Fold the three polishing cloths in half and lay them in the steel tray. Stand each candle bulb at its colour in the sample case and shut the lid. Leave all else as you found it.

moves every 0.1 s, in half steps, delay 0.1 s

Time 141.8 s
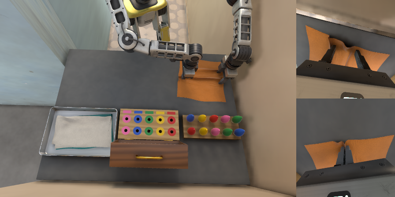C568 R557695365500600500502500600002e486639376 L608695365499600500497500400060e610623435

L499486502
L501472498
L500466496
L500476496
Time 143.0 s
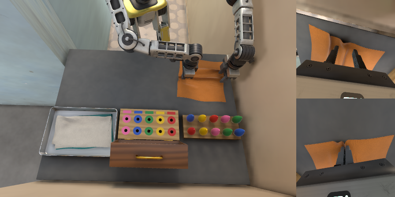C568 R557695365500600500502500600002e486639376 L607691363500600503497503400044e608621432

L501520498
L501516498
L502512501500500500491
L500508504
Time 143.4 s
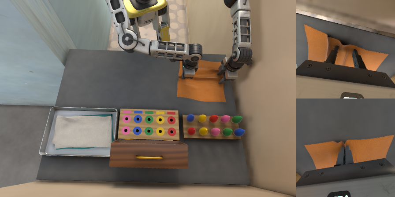C568 R557695365500600500502500600002e486639376 L607695363500600503497503400043e606623432

L502506507502500501490
L501506509
L502506511502500501492
L501506513
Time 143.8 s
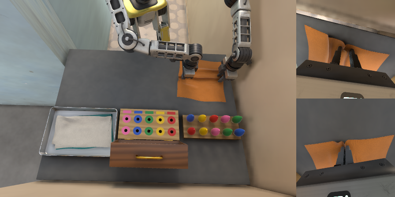C568 R557695365500600500502500600002e486639376 L607695364500600503497503400017e607623432

L501506513503500499491
L502506511
L500506511504500500495
L500506511
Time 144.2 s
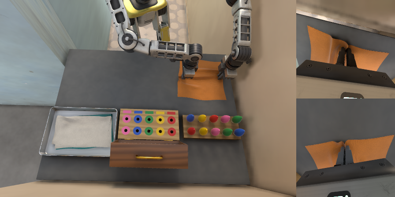C568 R557695365500600500502500600002e486639376 L607695365500600503497503400002e609623434

L501506509502500501500
L502506507
hold
hold
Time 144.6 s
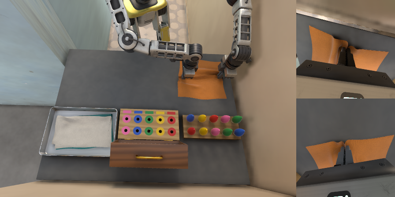C568 R557695365500600500502500600002e486639376 L607695366500600503497503400002e610623435

R500492500 L501494503500500500500
R498478499 L503480499497500501500
R499460497 L501458492494500500500
R499448497497500501500 L499446487494500500500
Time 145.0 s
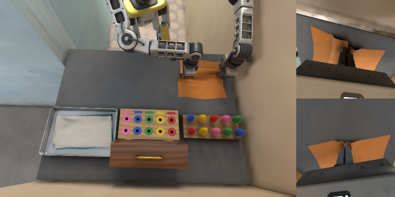C568 R556692365500600500502500600002e485638376 L608692366499600502497502400002e611622435

R500442496496500500500 L499442485494500500500
R496442492496500500500 L497442484
R495442490496500500500 L495442483496500500500
R493444489496500500500 L494444483496500500500
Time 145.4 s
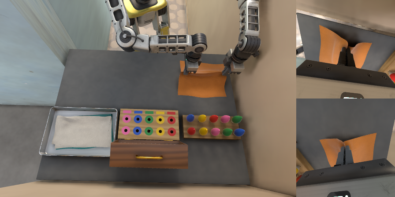C568 R556679363500600497502503600002e485633373 L607679363500600498497498400002e613616436

R494444487494500500500e498482493 L492446482494500500500
R491446484489500500500e497476490 L491446478489500500500
R486448480487500501500e488462485 L487446476487500500500
R481448476487500501500e484450481 L483448477485500501500
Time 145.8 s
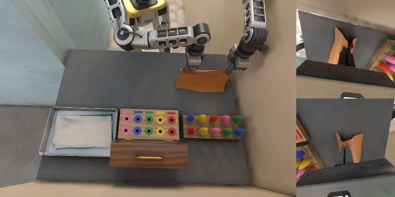C568 R554667360500600491502509600002e484627371 L605667358499600491497491400002e613611435

R477450475487500501500e477446481 L476450472485500501500
R474450471485500499500e472454483 L474452473485500499500
R472452471485500499500e475458487 L472452472485500499500
R471454470487500501500e470454489 L472452472485500501500
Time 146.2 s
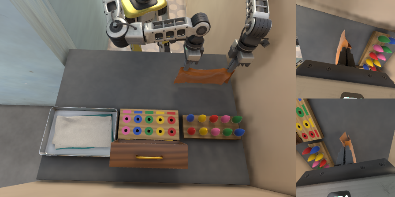C568 R549656354500598480502520598002e479617367 L600656353500598480497480402002e613607435

R471456470487500501500e469456491 L470454472487500501500
R470456472487500501500 L470456472487500501500
R468460471487500501500 L468460471485500501500
R466462470485500499500 L466462470485500501500
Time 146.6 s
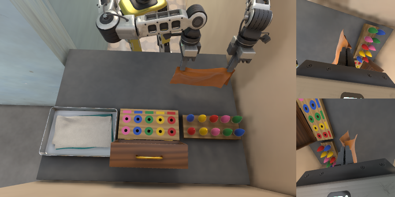C568 R543646348499596470502530595002e473608365 L593646347499595470498470405002e611603433

R470470476487500500500e465464498 L470470476487500500500
R477478483491500501500 L477478483492500499500
R488488491 L488488491496500500500
hold
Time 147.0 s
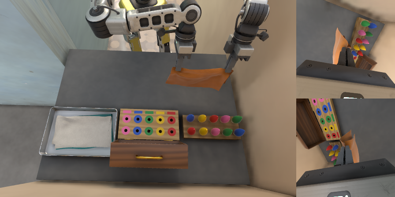C568 R537641344499593463502537593002e466602365 L588640342499593463497463407002e609601431

hold
hold
hold
hold
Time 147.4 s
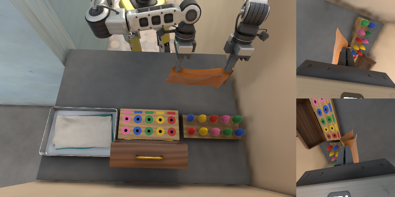C568 R537640343499593463502537593002e466602365 L587640342499593463498463407002e609600431

hold
hold
hold
hold
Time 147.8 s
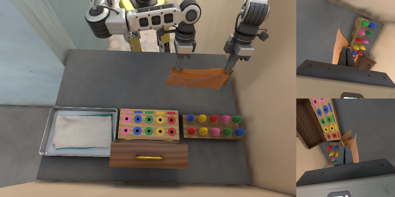C568 R537641343499593463502537593002e466602365 L588640342499593463498463407002e609600431

hold
hold
hold
hold
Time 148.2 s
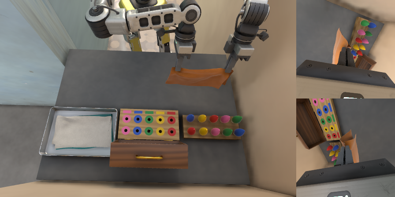C568 R537641343499593463502537593002e466602365 L588640342499593463498463407002e609600431

hold
hold
hold
hold
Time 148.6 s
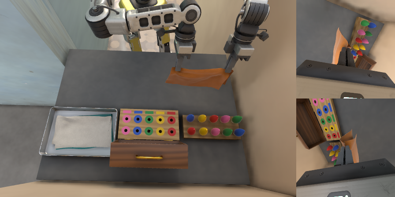C568 R537641343499593463502537593002e466602365 L588640342499593463498463407002e609600431

hold
hold
hold
hold
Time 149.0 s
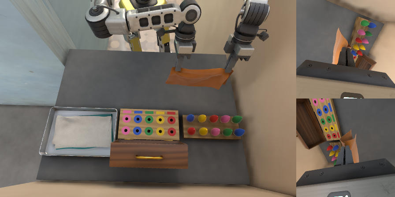C568 R537641343499593463502537593002e466602365 L588640342499593463498463407002e609600431

hold
hold
hold
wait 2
R500498489496496499500 L498498499496494499500
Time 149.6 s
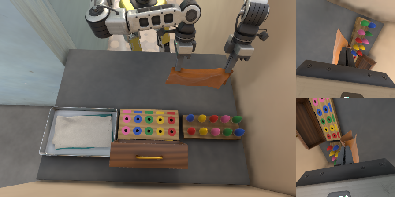C568 R537641343499593463502537593002e466602365 L588640342499593463498463407002e609600431

R499494478492488499500 L496496499492488499500
R499492468486480497500 L494492498486482497500
R501490458482476496500 L494490500484476496500
R502490454482474496500 L492490499482474497500
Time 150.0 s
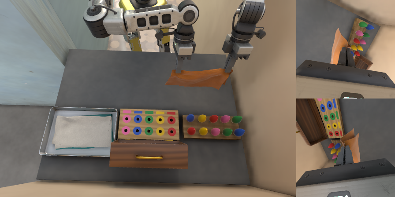C568 R537640339503591458495542590002e464602364 L587640342503590458505457410002e610600432

R502490454482474497500 L494490500482474497500
R501490456482474497500 L494488500482474497500
R499490457482474496500 L493488502482474497500
R499492463484480496500 L493492502484478496500
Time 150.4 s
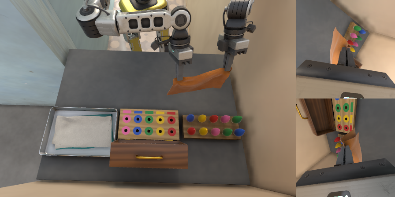C568 R537637329515584448479554581002e458602365 L585637342514584447521446419002e612599434

R501494475488486498500 L496494500490484498500
R502496488494492500500
L500500500498498499500
hold
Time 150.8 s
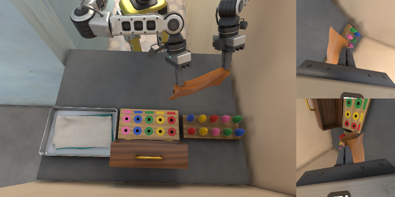C568 R537636323522579443471561573002e454603365 L584636342522579443529439426002e612599434

R500500500
L500500500
hold
hold
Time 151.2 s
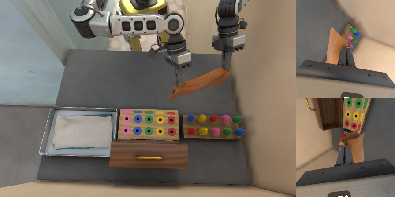C568 R537636323522579443471562573002e454602365 L584636342522579443529438427002e612599434

hold
Re503522499
Re509546499 Le500498500
Re513556500
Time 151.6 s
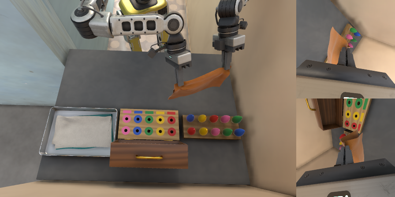C568 R537636323522579443471562573002e454604365 L584636342522579443529439427002e612599434

Re514556503
Re521562506
Re523560508
R501500498500500500500e524556511
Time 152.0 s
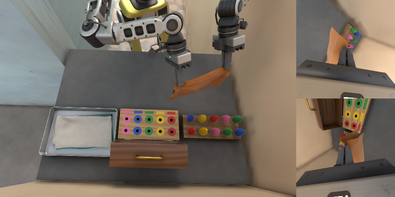C568 R537636323523579443471561573002e457617365 L584636342522579443529439427002e612598434

Re529554513
Re530552516
Re534550517
Re535548520
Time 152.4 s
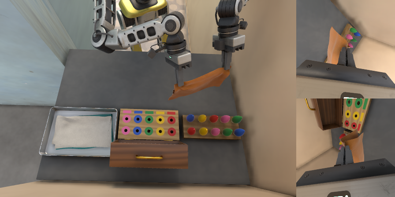C568 R537636323523579443471561573002e464629368 L584636342522579443529439427002e612598434

Re526534516
R500500500
hold
hold
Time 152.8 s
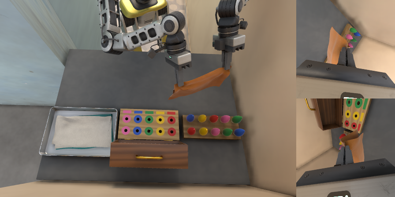C568 R537636323523579443471561573002e469636371 L584636342522579443529439427002e612598434

hold
B502500499
B510500491
B525499476
R499504497 L500502496 B538499463
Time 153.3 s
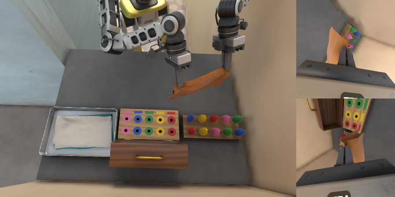C568 R536636322522579442471562573002e469635370 L584635340522579442528438427002e612598431

L498504493 B544499459
R499502497 B539499464
B526499476
B509499489
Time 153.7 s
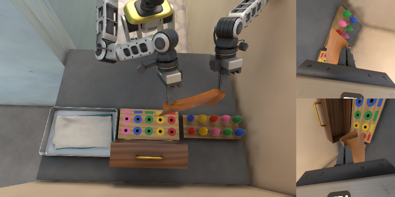C568 R526636303515579441480561576002e464636359 L575636316515579441520439423002e613598404

R502496505 L502496505 B500500490
R502496505 B500500480
R500500500 L498502499 B503500465
R497502497 B505500453
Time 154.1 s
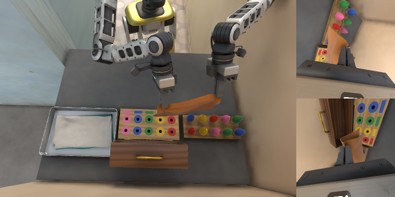C568 R520636301513579440483562577002e460635359 L569635312512579439517438423002e612598397

R496500500 L496500499 B506500443
B508500435
R498502499 L498500499 B508499429
L498500499 B509499425
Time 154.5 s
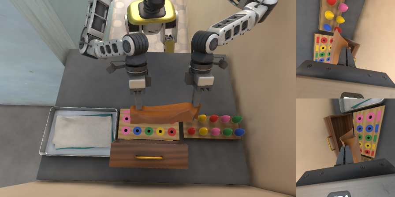C568 R494636300502579439496561579002e445635367 L545636302502579439504439421002e601598379

B509499424
B508500426
R500500500 B507500430
B507500436
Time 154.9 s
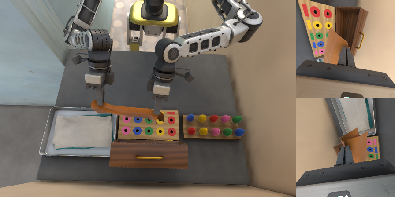C568 R460636304489579440514561578002e427636381 L509636295488579440486439422002e582598358

B506499444
B505499454
R503498499 L502500501 B504500466
B502500479
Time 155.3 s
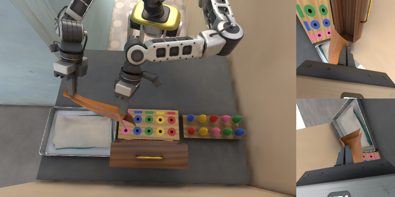C568 R435636314479579443527561574002e416636395 L482636296478579443472439426002e564598345

L505500498 B501500491
R503500499
hold
hold
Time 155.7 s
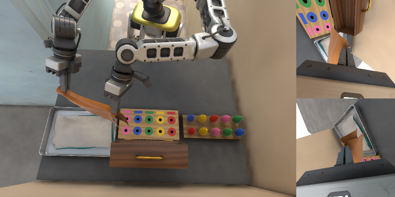C568 R430636316476579443530561573002e415635398 L477636296476579444470438427002e560598342

hold
hold
hold
hold
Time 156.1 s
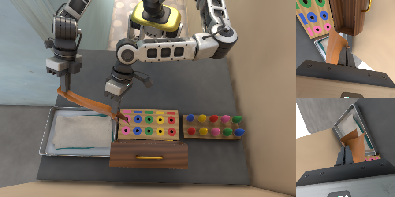C568 R430636316476579443530561573002e415635398 L477636296476579444470438427002e561598342

hold
hold
hold
hold
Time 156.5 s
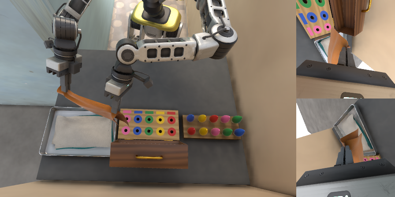C568 R430636316476579443530561573002e415635398 L477636296476579444470438427002e560598342

hold
hold
hold
hold
